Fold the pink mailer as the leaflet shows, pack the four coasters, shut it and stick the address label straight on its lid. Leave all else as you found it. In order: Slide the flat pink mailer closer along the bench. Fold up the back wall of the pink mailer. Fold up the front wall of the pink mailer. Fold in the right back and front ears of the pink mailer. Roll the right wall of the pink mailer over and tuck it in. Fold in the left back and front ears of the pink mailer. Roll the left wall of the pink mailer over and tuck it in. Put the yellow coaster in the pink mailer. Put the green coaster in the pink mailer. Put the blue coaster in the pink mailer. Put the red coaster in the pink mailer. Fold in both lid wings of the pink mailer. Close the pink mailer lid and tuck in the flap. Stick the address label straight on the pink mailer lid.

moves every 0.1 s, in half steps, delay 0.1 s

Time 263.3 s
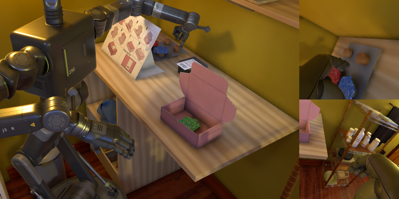C536 R483668418517597519599483500080t515499624i521594626m504595626r487595622l472596607e375630390 L551695661473596506505507400096t515512623i523394624m506393625r490460566l479461560e487634641

L437498538495456493500
L439498539497458495500
L437496540497458495500
Re500498500 L437498540498458493500e460494515
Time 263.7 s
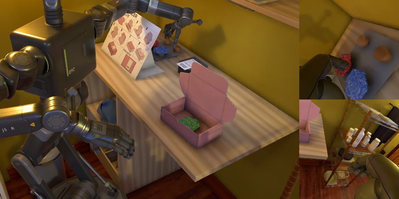C536 R483667418517597519598483500080t515499624i521594626m504595626r487595622l472596607e375630390 L539695668478597496533504406096t515512623i523394624m506393625r490460566l479461560e481632644

L437498538497458492500
L455498527497468495500
L475498513
L494498500500496500500
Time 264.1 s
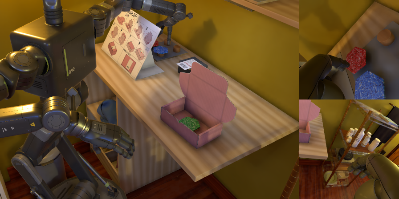C536 R483667419517597519598483500080t515499624i521594626m504595626r487595622l472596607e375630390 L528695675484598489556500417096t515512623i523394624m506393625r490460566l479461560e474630647

hold
hold
L503498497
hold
